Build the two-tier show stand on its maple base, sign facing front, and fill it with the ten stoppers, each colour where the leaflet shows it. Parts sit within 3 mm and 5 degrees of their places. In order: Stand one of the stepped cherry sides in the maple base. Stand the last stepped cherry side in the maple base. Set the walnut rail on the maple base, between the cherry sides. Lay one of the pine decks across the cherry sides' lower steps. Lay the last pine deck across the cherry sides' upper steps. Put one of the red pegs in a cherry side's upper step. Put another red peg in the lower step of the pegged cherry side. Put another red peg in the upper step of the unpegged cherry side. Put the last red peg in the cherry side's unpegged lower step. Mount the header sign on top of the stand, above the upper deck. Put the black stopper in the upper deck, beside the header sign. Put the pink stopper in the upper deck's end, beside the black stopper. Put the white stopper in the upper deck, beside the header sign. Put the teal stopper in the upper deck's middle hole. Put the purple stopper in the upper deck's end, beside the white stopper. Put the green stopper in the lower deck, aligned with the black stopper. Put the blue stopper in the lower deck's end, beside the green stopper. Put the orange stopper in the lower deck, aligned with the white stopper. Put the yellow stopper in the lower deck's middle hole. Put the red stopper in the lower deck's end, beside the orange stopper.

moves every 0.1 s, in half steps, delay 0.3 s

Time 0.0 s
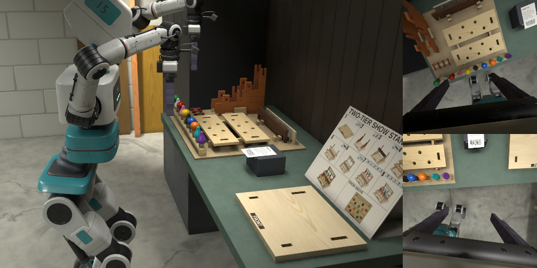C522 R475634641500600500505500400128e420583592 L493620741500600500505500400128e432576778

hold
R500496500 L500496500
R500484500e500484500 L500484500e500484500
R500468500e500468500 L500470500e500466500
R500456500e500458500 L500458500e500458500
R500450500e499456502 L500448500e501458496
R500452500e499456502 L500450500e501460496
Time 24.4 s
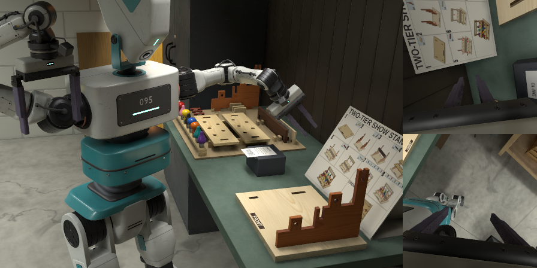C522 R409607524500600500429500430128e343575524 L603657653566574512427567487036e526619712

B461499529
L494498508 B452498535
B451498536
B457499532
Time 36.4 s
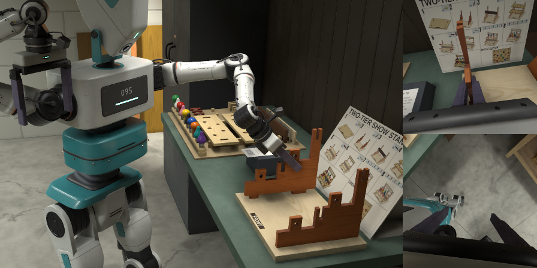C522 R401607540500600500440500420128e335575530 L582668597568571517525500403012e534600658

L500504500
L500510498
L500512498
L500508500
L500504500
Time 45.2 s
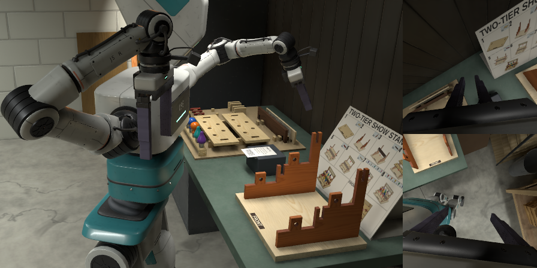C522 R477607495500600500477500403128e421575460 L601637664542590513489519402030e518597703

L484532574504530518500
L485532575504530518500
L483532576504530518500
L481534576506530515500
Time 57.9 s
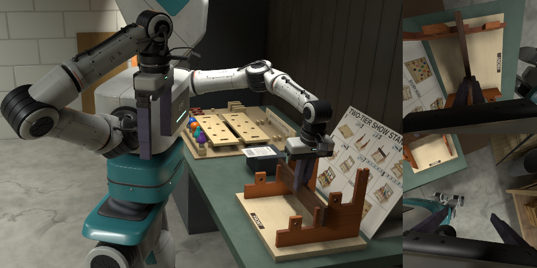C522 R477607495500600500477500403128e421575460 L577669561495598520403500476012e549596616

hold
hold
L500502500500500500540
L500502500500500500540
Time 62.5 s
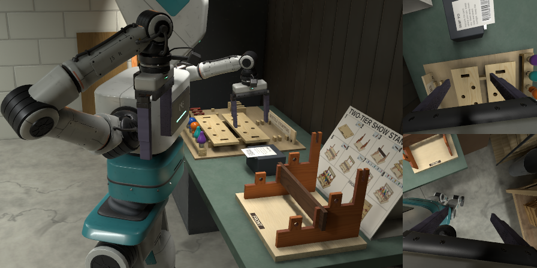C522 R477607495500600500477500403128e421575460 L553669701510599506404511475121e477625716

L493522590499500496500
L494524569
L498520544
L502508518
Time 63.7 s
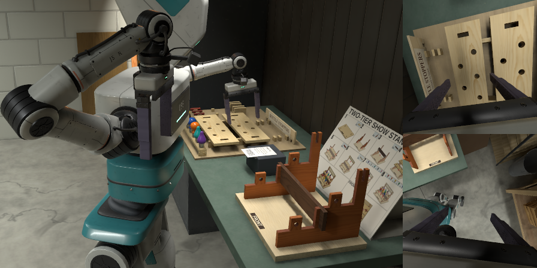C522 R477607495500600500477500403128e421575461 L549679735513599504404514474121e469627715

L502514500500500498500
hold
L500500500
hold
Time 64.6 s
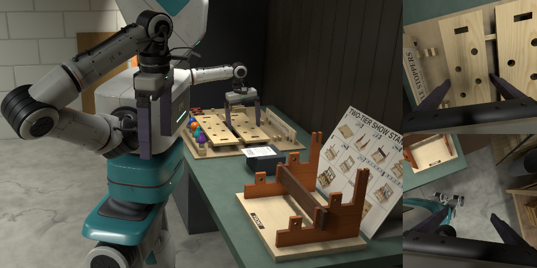C522 R477607495500600500477500403128e421575461 L551688735514599504404514474121e469629715

L500502500500500500490
L501486498500500500490
L503458493500500500490
L506438472
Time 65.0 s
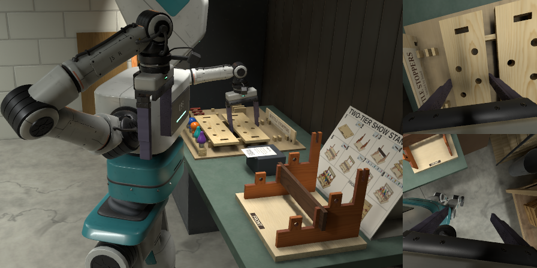C522 R477607495500600500477500403128e421575461 L551688735514599504404514474107e469628715

L510438438
L512450413e517496502
L514462402e519500502
L511470399e519498502
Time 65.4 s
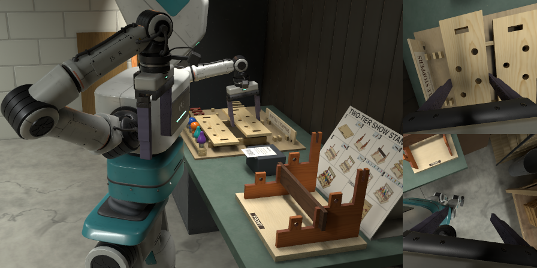C522 R477607495500600500477500403128e421575461 L551678730514599504405515474107e469627715

L508472395
L506472394498502500500
L504472394
L502472395
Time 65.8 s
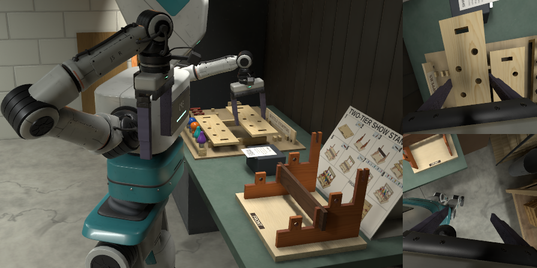C522 R477607495500600500477500403128e421575461 L554670709514599505405515474107e473626716

L499472393e551478500
L499472393e557474499
L499470393498502499500e564464493
L498470394
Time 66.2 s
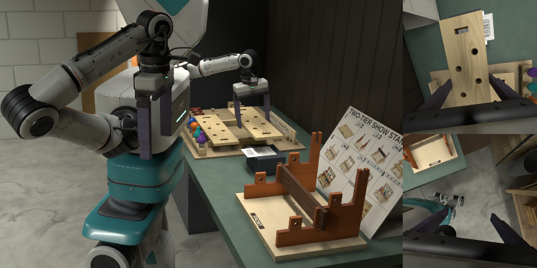C522 R477607495500600500477500403128e421575460 L555664685514599504404515475107e481621716

L496472394
L496472394500500498500
L496472394499502496500
L495476392
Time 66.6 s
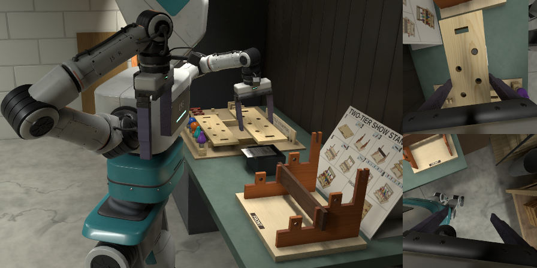C522 R477607495500600500477500403128e421575460 L554658662515599504404516475107e495614715

L495480390e583436441
L497488390500500500500e582432429
L497494390
L497500390
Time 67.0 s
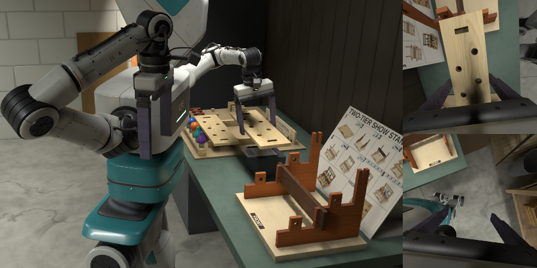C522 R477607495500600499477500403128e421575461 L553652639517598505405518476107e514601707

L499506389
L501512391e557468402
L503516390e550476400
L505518392e545486395
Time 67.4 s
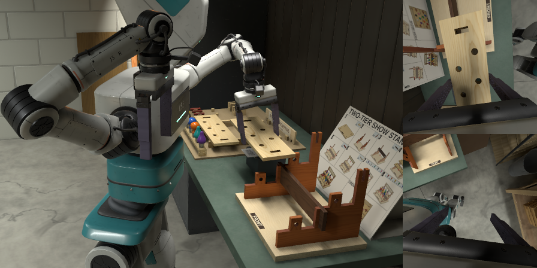C522 R477607495500600499477500403128e421575461 L553652618517598506405518476107e532588689

L507520391e537492395
L511522391e529498397
L514522392e523506396
L516522393e515510398
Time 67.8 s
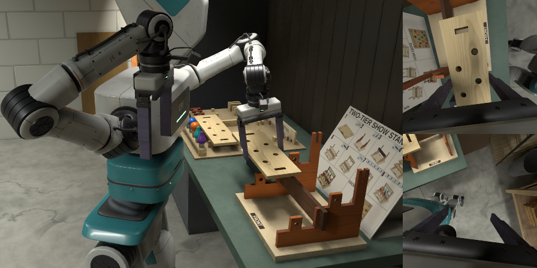C522 R477607495500600499477500403128e421575461 L553655594517598506405518476107e544583665

L520524395e508514402
L518532410
L514538437
L510532465
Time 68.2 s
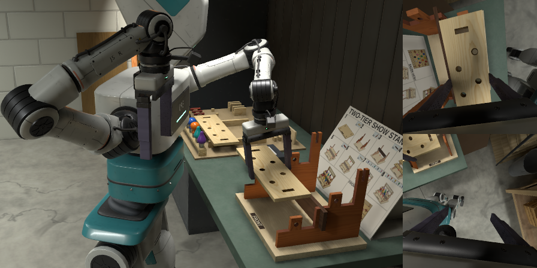C522 R477607495500600499477500403128e421575461 L556661568516598506404517476107e549584642

L507514486
hold
hold
L500500500
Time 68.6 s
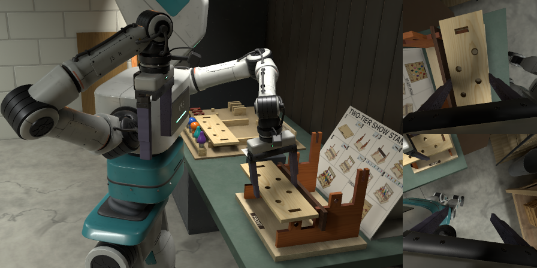C522 R477607495500600500477500403128e421575461 L558668556517598505405518476107e550589627

L502502500499500502500
L506504501497500505500
L506506501497500507500
L502510501
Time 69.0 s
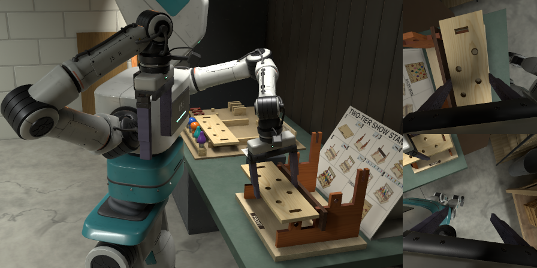C522 R477607495500600500477500403128e421575461 L559668556517598505405517476107e550589627

L500510500500500500500
L500512500
L500510500
hold
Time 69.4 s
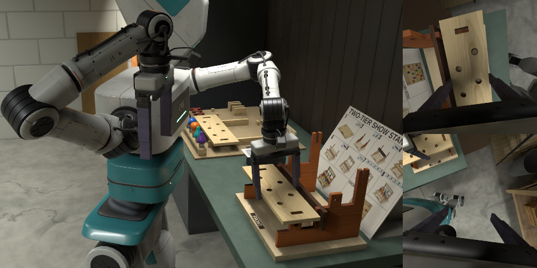C522 R477607495500600500477500403128e421575461 L560670556513599503404514476107e551591629

hold
hold
L500512500
L500526500
L500532500
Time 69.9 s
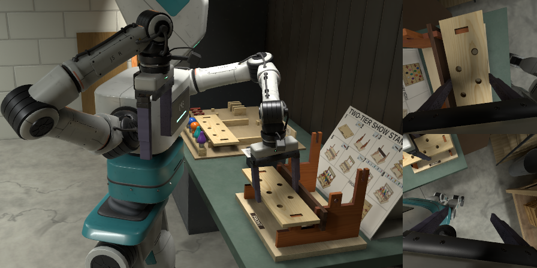C522 R477607495500600500477500403128e421575461 L559672556514599503404514476107e551592628

L500528500
L500520500e501506496
L500512500e499498496
L500506500
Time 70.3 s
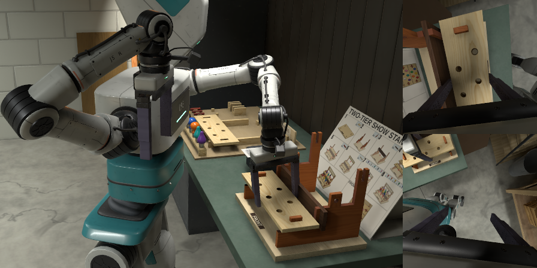C522 R477607495500600500477500403128e421575461 L560677556514599503404514476107e552595628

hold
hold
L500502500500500500510
L500502500500500500505
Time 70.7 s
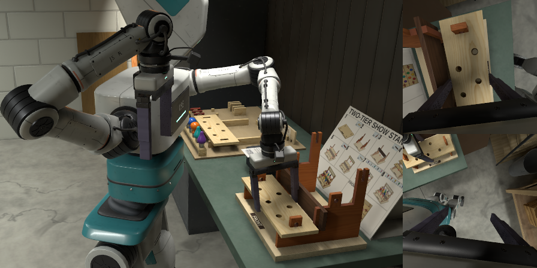C522 R477607495500600500477500403128e421575460 L560680556514599503404514476107e552595627

hold
hold
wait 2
L498484500
L496456499
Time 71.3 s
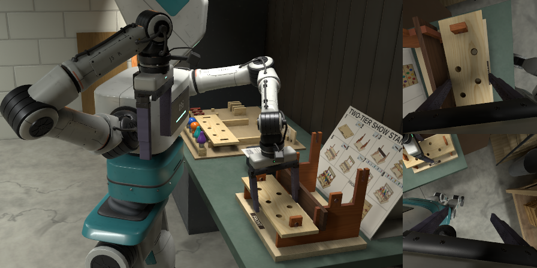C522 R477607495500600500477500403128e421575460 L559680556514599503404515476112e552596627

L493426504
L493408516
L496414542500500502500e491456547
L495438575e492464578
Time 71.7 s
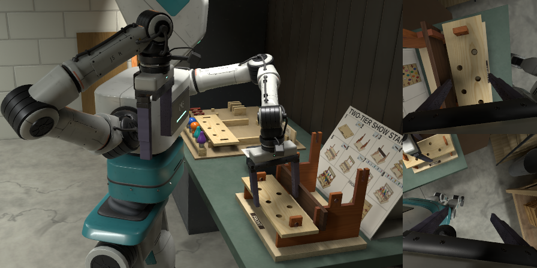C522 R477607495500600500477500403128e421575460 L559675556514599503404514476112e551593628

L494458596499500504500e492480598
L494468604e488490606
L494476606e482496605
L493486609501500504500e475506604
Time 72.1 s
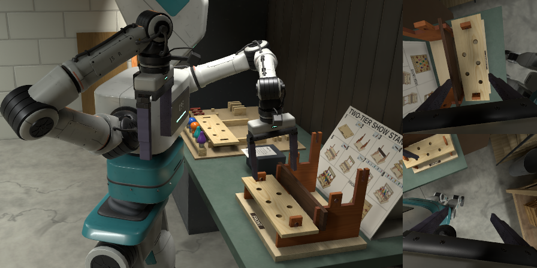C522 R477607495500600500477500403128e421575460 L558658566514599503404514476112e549585639

L493496609e470514606
L491508611501498504500e463524603
L491514611e454530601
L491518609501500504500e447536597
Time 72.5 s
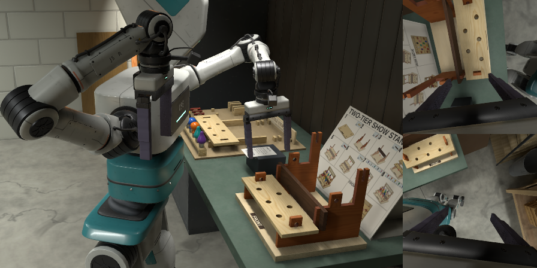C522 R477607495500600500477500403128e421575460 L556652592511599502404511476112e545584663

L488518608e440540592
L487520610503500503500e430544588
L486518608e424550580
L484518607501498504500e415552574
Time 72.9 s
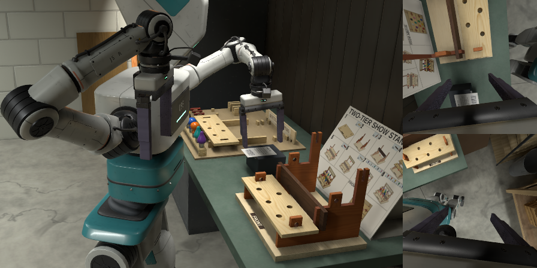C522 R477607495500600500477500403128e421575460 L554655616509600501404509476112e535590686

L482518607e406552565
L482518607501500504500
L480516607
L476516608
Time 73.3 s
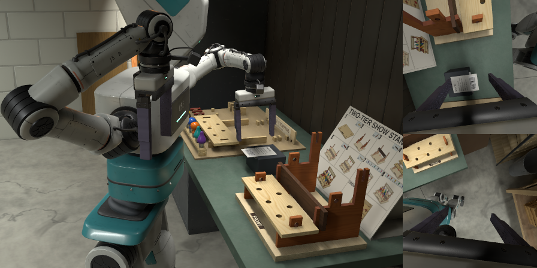C522 R477607495500600500477500403128e421575460 L550659640507600501403507475112e517601705

L474518607502498501500
L471518605503498503500
L469518604501500504500
L467518604501500504500e413522498
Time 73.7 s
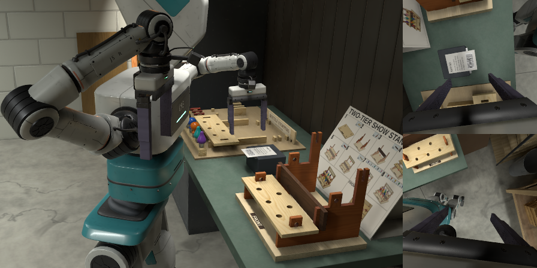C522 R477607495500600500477500403128e421575461 L545663664506600500403506475112e494615715

L465516603e413500496
L460516602502500501500e414478492
L458516600501500504500e417466489
L456516601501498504500e433452487
